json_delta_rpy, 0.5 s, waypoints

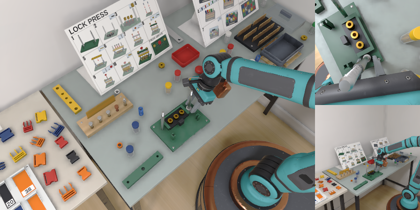R 463 -46 30, 21 29 -93, 81 -58 0, 31. Camera 304 525 949, 26 -47 -84, -88 -48 0

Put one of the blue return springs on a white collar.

{"arm": {"position": {"x": 0.2, "y": -0.3, "z": 30.9}, "rotation": {"roll": -0.1, "pitch": 0.0, "yaw": 0.0}}}
